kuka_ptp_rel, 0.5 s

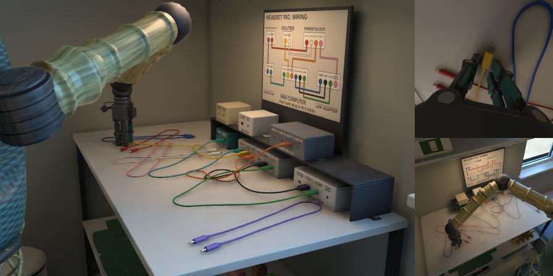R joints 109 10 53 81 -63 -62 -39, 824 67 19, 0 1 -100, 99 12 0, 27. Torso joints 561. Camera -560 -875 464, 89 38 -26, 39 -92 -1

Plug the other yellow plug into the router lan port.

PTP_REL {A1 -0.04, A2 0.18, A3 0.17, A4 0.10, A5 0.18, A6 0.16, A7 -0.08}
GRIP(0.5)
